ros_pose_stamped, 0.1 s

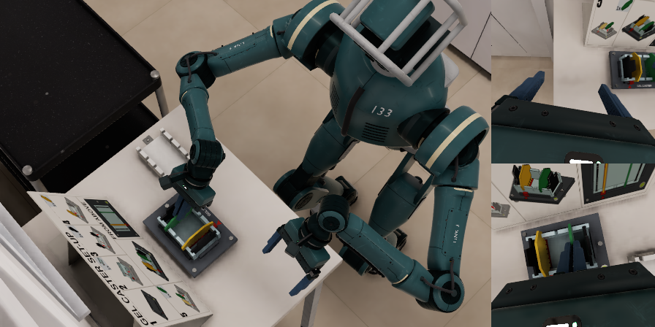R 563 -151 74, 51 -1 -86, 0 -100 1, 4. L 497 139 152, 58 -11 -81, -20 -98 -1, 104. Base. Camera 848 477 1649, -28 -35 -89, -74 67 -3
right_pose: {position: {x: 0.5633, y: -0.1509, z: 0.0742}, orientation: {x: 0.965, y: 0.003, z: 0.263, w: 0.004}}
right_gripper: {position: 0.0037}
left_pose: {position: {x: 0.4967, y: 0.1387, z: 0.1515}, orientation: {x: 0.946, y: -0.099, z: 0.308, w: 0.027}}
left_gripper: {position: 0.1037}
base: {forward: 0.0000, left: 0.0000, turn_left: 0.000}

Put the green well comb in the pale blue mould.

right_pose: {position: {x: 0.5633, y: -0.1507, z: 0.0740}, orientation: {x: 0.966, y: 0.003, z: 0.260, w: 0.004}}
right_gripper: {position: 0.0000}
left_pose: {position: {x: 0.4968, y: 0.1387, z: 0.1515}, orientation: {x: 0.946, y: -0.099, z: 0.308, w: 0.027}}
